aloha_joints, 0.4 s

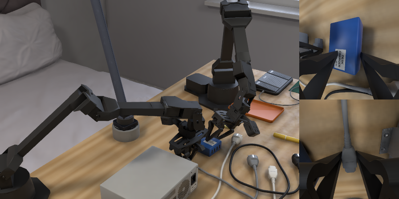R joints 64 51 50 7 85 -122, 276 33 14, -15 -3 -99, 9 -100 2, 27. L joints 37 12 122 44 52 8, 270 169 35, -29 -48 -83, -9 88 -47, 46. Camera 1051 -752 817, -68 57 -46, 65 76 -3
[0.649, 0.203, 2.122, 0.774, 0.914, 0.148, 0.69, 1.122, 0.891, 0.864, 0.118, 1.479, -2.128, 0.40]

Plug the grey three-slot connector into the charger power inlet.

[0.649, 0.203, 2.122, 0.774, 0.914, 0.148, 0.66, 1.119, 0.870, 0.906, 0.126, 1.455, -2.057, 0.25]
